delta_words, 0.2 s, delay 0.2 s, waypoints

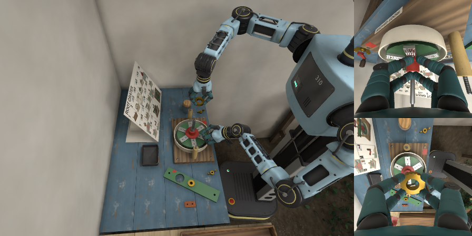R 127 692 646, 1 100 1, 100 -1 9, 29, tips 19 -23 130, 19 22 129, -19 22 130, -19 -23 130. L 168 872 557, -61 71 35, -50 -1 -87, 3, tips 19 13 127, 19 -6 124, -19 -6 125, -19 6 125. Base. Camera 959, 2 79 61, 100 -2 0

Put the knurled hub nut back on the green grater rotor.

R left 21 down 106 near 51 ccw 8 close 15t500518494i502469484m502469485r502533484 L left 1 down 21 away 9 tipaway 5 cw 1 tipleft 8 open 29t500511505i500482506m500482506r500518506 B500500500
